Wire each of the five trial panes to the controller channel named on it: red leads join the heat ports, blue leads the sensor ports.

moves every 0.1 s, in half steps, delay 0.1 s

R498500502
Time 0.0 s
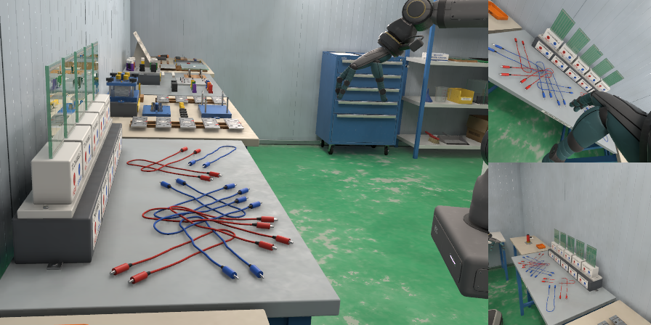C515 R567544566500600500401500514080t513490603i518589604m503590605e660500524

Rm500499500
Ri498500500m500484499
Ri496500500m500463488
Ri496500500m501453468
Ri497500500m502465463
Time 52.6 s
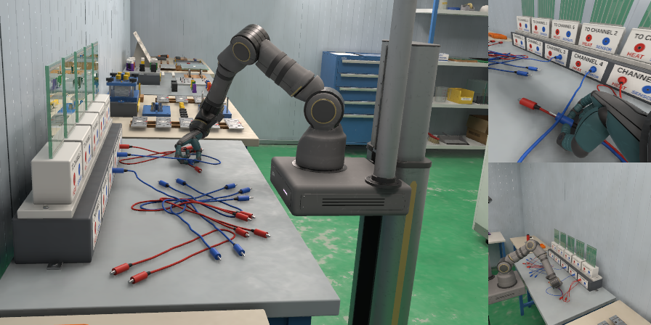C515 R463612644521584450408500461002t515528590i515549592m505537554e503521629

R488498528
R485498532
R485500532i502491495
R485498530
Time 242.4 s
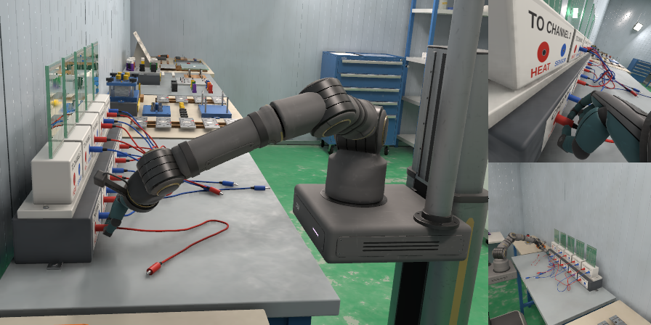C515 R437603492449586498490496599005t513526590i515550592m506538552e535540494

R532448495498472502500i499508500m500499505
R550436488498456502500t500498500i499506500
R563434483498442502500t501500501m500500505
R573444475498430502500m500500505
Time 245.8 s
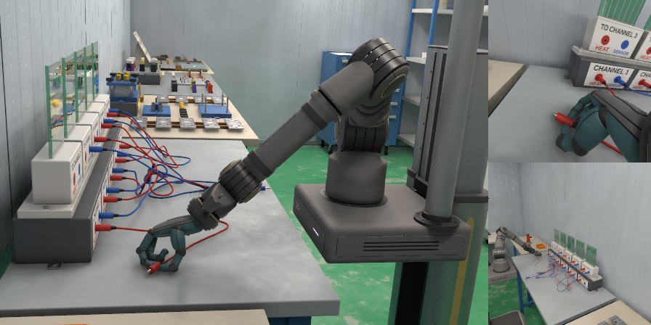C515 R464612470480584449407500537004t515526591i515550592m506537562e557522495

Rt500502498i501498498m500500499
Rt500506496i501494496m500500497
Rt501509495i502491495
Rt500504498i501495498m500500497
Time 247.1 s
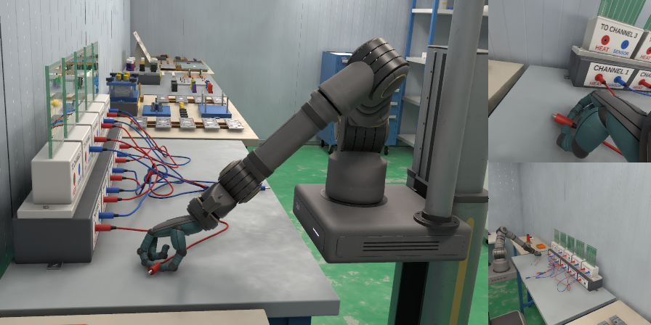C515 R464612470480584450407500537002t515527590i515548591m506537554e557522495

R499436533500522500500
R490418555500532500500
R479404577500540498500
R467400595502546498500
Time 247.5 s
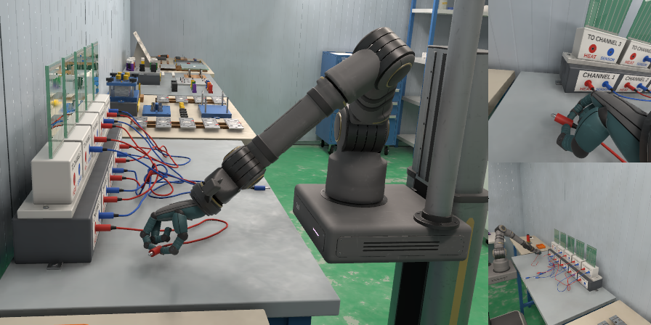C515 R464603474475584452411500546002t515527590i515548591m506538553e560517499

R458404608502550498500t501510496i502491495e497454551
R449414614502552498500t501511495i502490494
R443424619502554498500t502513494i503488493
R437436621502556498500t502514493i502487492
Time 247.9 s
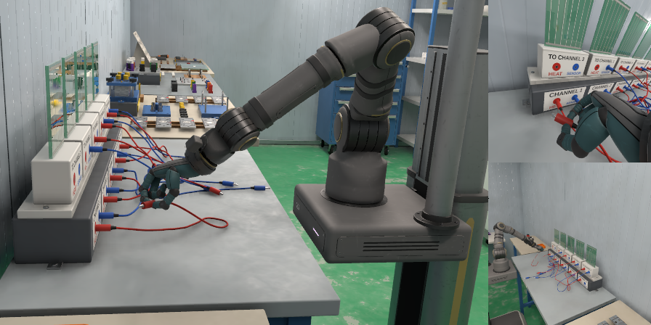C515 R457586493462585462429500571002t515528590i516548591m506538553e559507509

R432446624503556497500t502513494
R426460623503558497500t501508497i502492496m500500499
R420474622503558497500t501507497i501493496
R418488611500556498500
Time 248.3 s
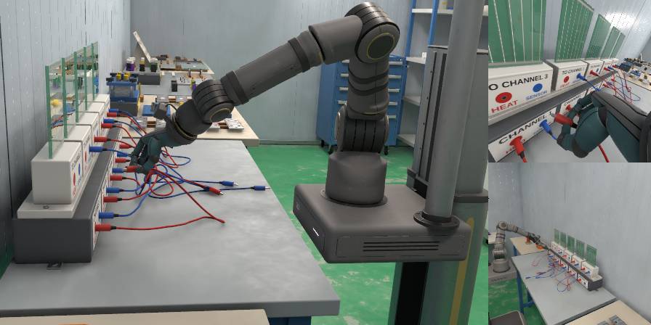C515 R447578511455586475452500588002t515528590i516547591m506538553e554507510

R417502599500552498500
R424512576500544498500t502509496i502491495m500500501
R436518551500534498500t501511495i502489494
R453518529500522500500t501513494i502488493
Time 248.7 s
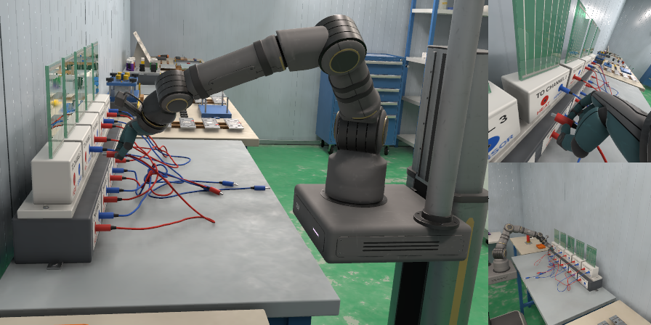C515 R434577528451587490480500598002t515528590i516548592m506538552e539515508

R470512514500512500500t502514492i501487491
R484506507t503513493i501488492
R493502503t502508496i501492495m500500499
Rt501507497i501493496
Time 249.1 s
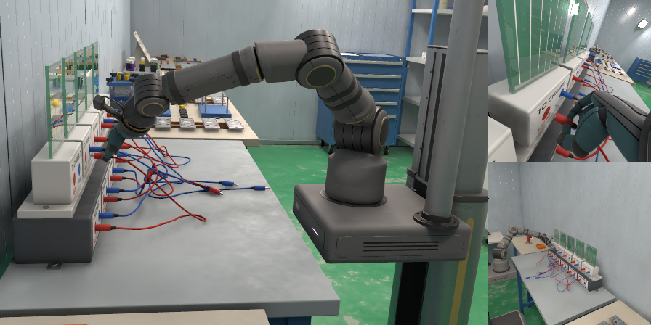C515 R427580531451587495490500600002t515528590i515547591m506538553e531520508

hold
hold
hold
R498498500501500494500
R498498500503498488500
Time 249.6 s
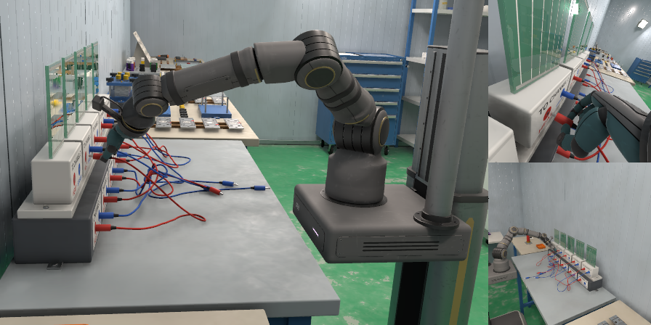C515 R427580531451587495490500599002t515527590i515547591m506538552e531521508

R494498499
R492498500500498492500
R490500500
R490500500
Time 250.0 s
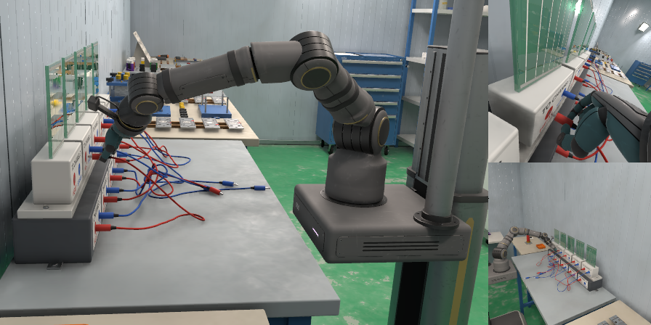C515 R427580531455589496489500599002t515527590i515547591m506538552e529521509

R490500500
hold
hold
R496498501t502509497i502492496m500500501
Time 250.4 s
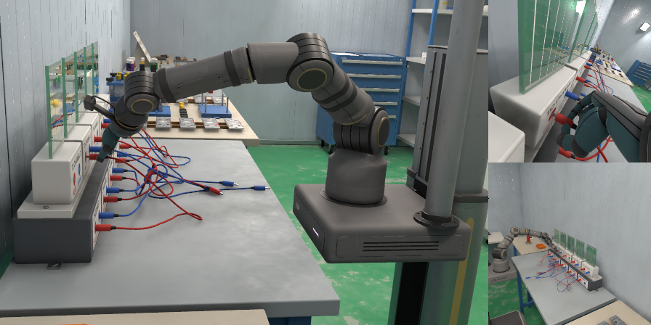C515 R425580531456590495489500599002t515527590i515547591m506538552e527522510

Rt502510496i502490495
Rt502512494i502489493
Rt502513494i502487492
Rt503515493i502486491
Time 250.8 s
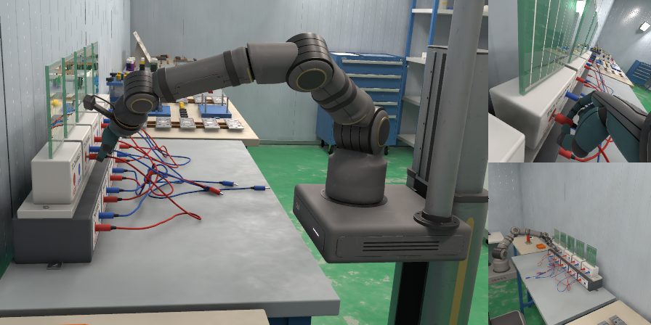C515 R425580531456590495489500599002t515528590i517547592m506538553e527522510

Rt503516492i502485490
hold
R498500502
R494502501490500500500t503518490i504483489
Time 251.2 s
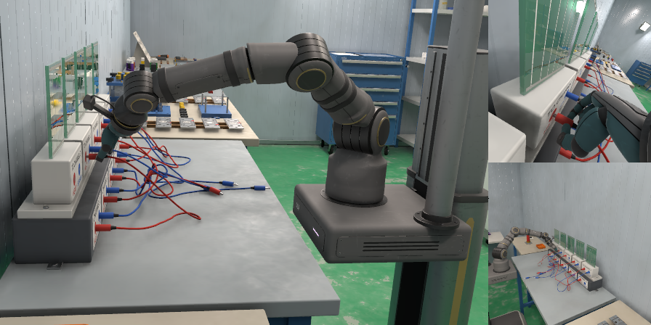C515 R425580531456590495489500599001t515528590i516547591m506538553e527522510

R488502499469502499500i504483488
R484502499449504497500
R486500499436502494500
R488498499456500495500
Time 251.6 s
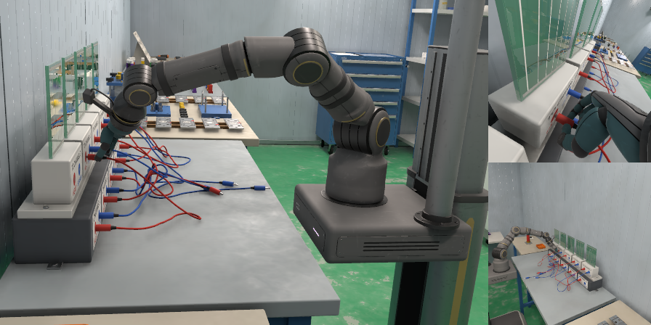C515 R424581530457588481491517598001t514528590i516547591m506538553e526520513

R490498498496500499500
R491498496538500504500
R491500496561500509500
R491498496
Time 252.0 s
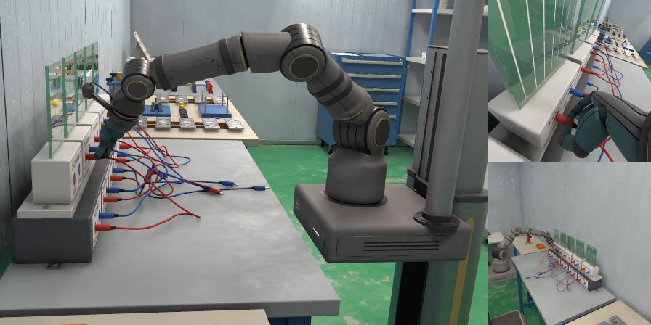C515 R423580530457588479491519598001t514528590i516547591m506538553e525518517

R490498498506498501500
R490500500464500496500
R490500500439500491500
hold
